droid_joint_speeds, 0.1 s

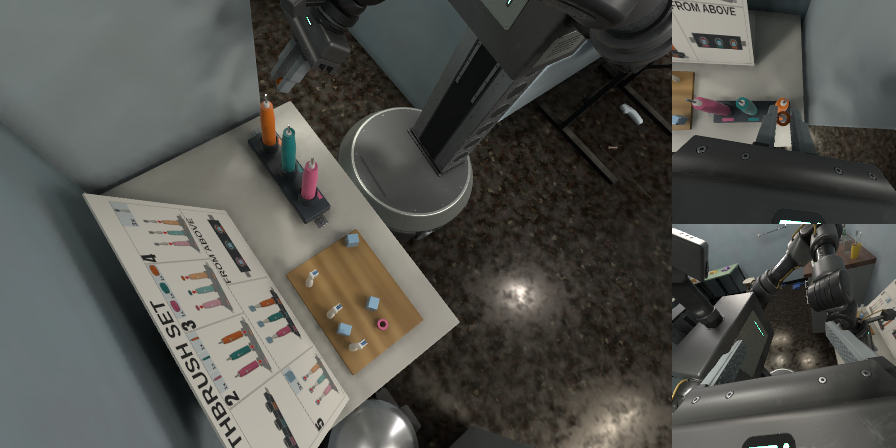R joints 94 43 -28 113 -65 53 -75, 350 -138 1288, -28 89 -35, 96 29 -4, 110. L joints 123 5 -111 110 -67 -9 8, 564 34 994, 57 -6 -82, -10 -99 0, 19. Torso joints 634. Base. Camera 754 425 1500, -27 -24 -93, -87 49 12

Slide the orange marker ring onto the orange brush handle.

[0.00, 0.00, -0.01, -0.01, 0.00, 0.00, -0.02, 0.00, -0.07, -0.01, -0.04, -0.28, 0.06, 0.03, -0.25, 1.00, 0.000, 0.000, 0.000, 0.00]
